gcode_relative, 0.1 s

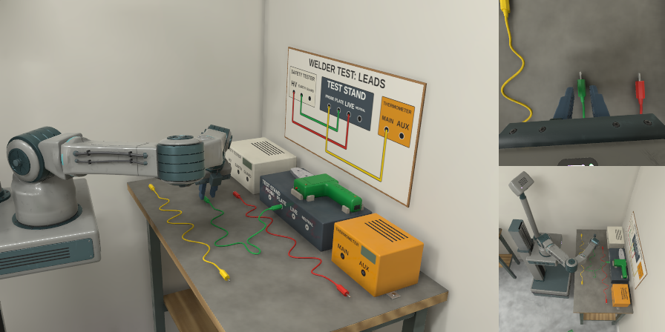R 516 135 830, -4 38 -92, 99 11 1, 25. Base. Camera 114 -1236 1482, 34 87 -36, 93 -36 1

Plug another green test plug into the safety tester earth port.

G91 G1 X-0.3 Y1.4 Z-4.1
